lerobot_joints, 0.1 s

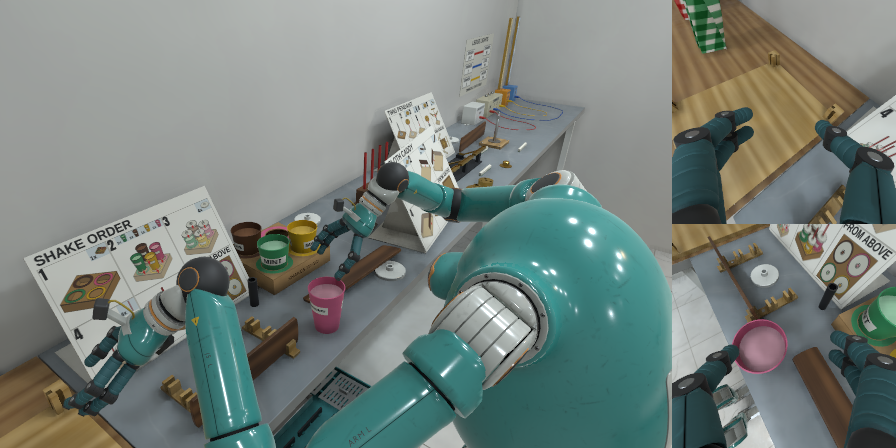R joints 64 39 -35 123 -118 83 -71, 443 16 158, 33 57 -75, 87 -49 1, 101, tips 0 -60 146, 12 59 147, -12 59 147. L joints 34 57 9 115 16 -108 144, 496 541 203, 50 61 -61, 77 -63 1, 69, tips 0 44 146, 12 -42 147, -12 -42 147. Torso joints 466. Base. Camera -80 709 722, 52 -71 -48, -81 -59 0
{"right_j1.pos": 64.3, "right_j2.pos": 38.6, "right_j3.pos": -35.3, "right_j4.pos": 123.5, "right_j5.pos": -118.5, "right_j6.pos": 82.6, "right_j7.pos": -71.4, "right_grip.pos": 80, "right_thumb_x.pos": 0.0, "right_thumb_y.pos": -59.7, "right_thumb_z.pos": 145.7, "right_index_x.pos": 11.5, "right_index_y.pos": 58.5, "right_index_z.pos": 146.8, "right_middle_x.pos": -11.5, "right_middle_y.pos": 58.9, "right_middle_z.pos": 146.6, "left_j1.pos": 33.6, "left_j2.pos": 57.5, "left_j3.pos": 9.3, "left_j4.pos": 115.5, "left_j5.pos": 16.0, "left_j6.pos": -107.6, "left_j7.pos": 144.4, "left_grip.pos": 55, "left_thumb_x.pos": 0.0, "left_thumb_y.pos": 43.8, "left_thumb_z.pos": 145.7, "left_index_x.pos": 11.5, "left_index_y.pos": -42.2, "left_index_z.pos": 146.9, "left_middle_x.pos": -11.5, "left_middle_y.pos": -42.3, "left_middle_z.pos": 146.9, "t1.pos": 466.3, "forward.pos": 0.0, "left.pos": 0.0, "turn_left.pos": 0.0}

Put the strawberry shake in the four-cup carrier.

{"right_j1.pos": 63.2, "right_j2.pos": 38.1, "right_j3.pos": -35.3, "right_j4.pos": 126.0, "right_j5.pos": -117.1, "right_j6.pos": 83.5, "right_j7.pos": -72.6, "right_grip.pos": 80, "right_thumb_x.pos": 0.0, "right_thumb_y.pos": -59.9, "right_thumb_z.pos": 145.7, "right_index_x.pos": 11.5, "right_index_y.pos": 59.2, "right_index_z.pos": 146.7, "right_middle_x.pos": -11.5, "right_middle_y.pos": 59.3, "right_middle_z.pos": 146.5, "left_j1.pos": 33.6, "left_j2.pos": 57.5, "left_j3.pos": 9.3, "left_j4.pos": 115.5, "left_j5.pos": 16.0, "left_j6.pos": -107.6, "left_j7.pos": 144.4, "left_grip.pos": 55, "left_thumb_x.pos": 0.0, "left_thumb_y.pos": 44.1, "left_thumb_z.pos": 145.8, "left_index_x.pos": 11.5, "left_index_y.pos": -42.6, "left_index_z.pos": 146.9, "left_middle_x.pos": -11.5, "left_middle_y.pos": -42.7, "left_middle_z.pos": 146.9, "t1.pos": 466.5, "forward.pos": 0.0, "left.pos": 0.0, "turn_left.pos": 0.0}
